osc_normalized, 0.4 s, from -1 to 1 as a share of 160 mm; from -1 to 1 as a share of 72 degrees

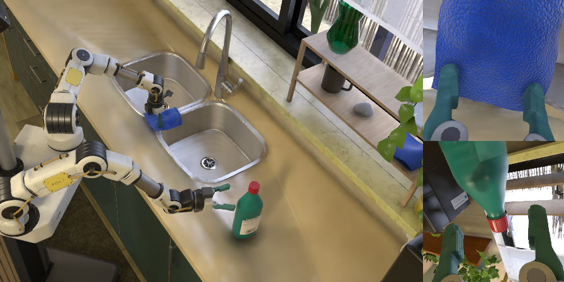R 684 80 1113, 92 39 -3, -39 92 0, 72. L 285 554 917, 0 0 -100, 73 -69 0, 72. Camera 739 -947 2468, -9 68 -73, 97 22 8

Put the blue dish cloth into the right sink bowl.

[-0.001, -0.002, 0.001, 0.000, 0.000, 0.000, -1.00, -0.001, -0.003, -0.003, 0.002, -0.001, -0.010, -0.44]
